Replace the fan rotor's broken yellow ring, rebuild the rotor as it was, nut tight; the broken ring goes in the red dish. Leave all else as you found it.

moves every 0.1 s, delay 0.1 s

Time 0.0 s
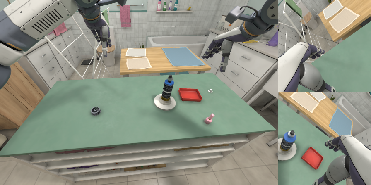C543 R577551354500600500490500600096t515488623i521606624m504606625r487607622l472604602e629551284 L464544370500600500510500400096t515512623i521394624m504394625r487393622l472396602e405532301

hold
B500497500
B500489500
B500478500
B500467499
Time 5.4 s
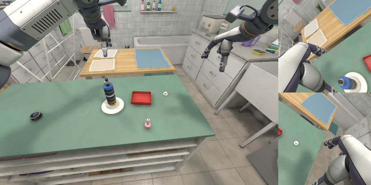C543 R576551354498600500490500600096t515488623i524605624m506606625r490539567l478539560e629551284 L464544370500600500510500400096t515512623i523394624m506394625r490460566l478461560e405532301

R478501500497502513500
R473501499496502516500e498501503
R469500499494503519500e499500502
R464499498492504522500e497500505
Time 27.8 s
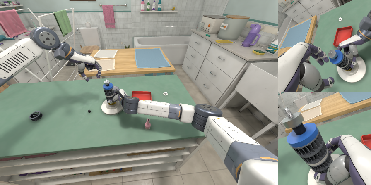C543 R456620368420557520524500597049t516514624i524577625m506577625r490543556l478542551e569594315 L442577363500600500419500442038t516480624i524427625m506426625r490460566l478461559e380554285

L522503509500516500500
L519506508500513500500
L517511506500510500500
L514516505500506500500
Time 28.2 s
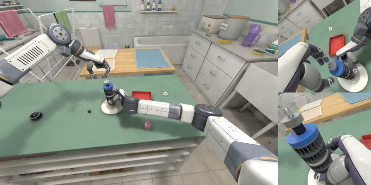C543 R456620368420557520524500597049t516514624i524577625m506577625r490543556l478542551e569594315 L451577366500600500408500462038t516480624i524427625m506426625r490460566l478461559e388554293

L510520504500503500500
L505520503
L502517502
L501513500
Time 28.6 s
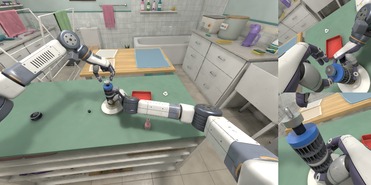C543 R456620368420557520524500597049t516514624i524577625m506577625r490543556l478542551e569594315 L455584368500600500406500467038t516480624i524427625m506426625r490460566l478461559e391557296

L500509500
hold
hold
hold
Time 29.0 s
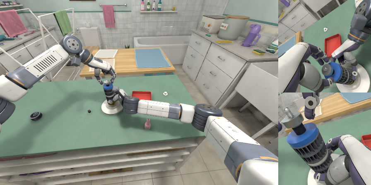C543 R456620368420557520524500597049t516514624i524577625m506577625r490543556l478542551e569594315 L455588368500600501406500467038t516480624i524427625m506426625r490460566l478461559e391559295

Lt499495500i500504500m500505500
hold
Li500504500
L500501501t500496500i500504500m500505500
Lt500496500i500504500
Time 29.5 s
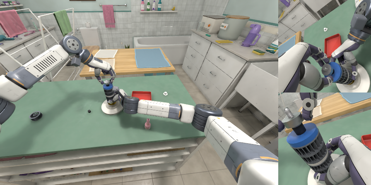C543 R456620368420557520524500597049t516514624i524577625m506577625r490543556l478542551e569594315 L455588368500600500406500467029t515476624i524431625m506431625r490460566l478461559e391559295

Lt500496500i500504500m500505500
Lt500501500i500499500m500505500
Lt500496499i500502499m500502499
Lt501486496i499506498m500505497r500500498l501500499
Lt502480494i499509498m500507496r500500497l501500497
